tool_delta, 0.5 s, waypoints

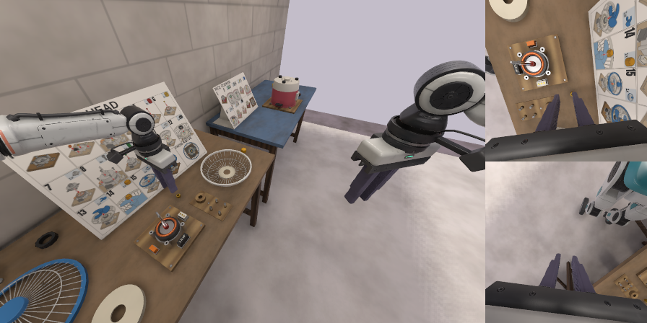R 288 339 238, 0 100 0, -98 0 -21, 28. L -262 459 362, 0 100 -1, -85 1 53, 32. Base. Camera 567, 0 68 73, 100 0 0

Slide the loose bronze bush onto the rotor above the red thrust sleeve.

R500500499500500500500 L476520557499499484500
